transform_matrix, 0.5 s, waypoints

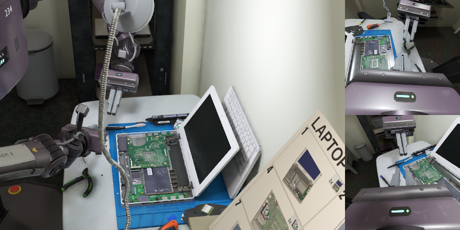R 344 29 143, 5 92 -39, 100 -5 -1, 13. L 355 118 148, 3 -86 -51, -100 -7 6, 4. Base. Camera 718 -893 916, -14 79 -59, 98 21 4
right matrix: 0.031 0.998 0.046 0.344 0.391 -0.055 0.919 0.029 0.920 -0.010 -0.393 0.143; gripper: 0.013
left matrix: 0.091 -0.995 0.032 0.355 -0.505 -0.074 -0.860 0.118 0.858 0.062 -0.510 0.148; gripper: 0.004
base: 0.000 0.000 0.000

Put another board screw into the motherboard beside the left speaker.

right matrix: 0.062 0.998 0.032 0.351 0.825 -0.069 0.561 0.016 0.562 -0.009 -0.827 0.102
left matrix: 0.235 -0.971 0.052 0.373 -0.855 -0.232 -0.465 0.143 0.463 0.065 -0.884 0.111
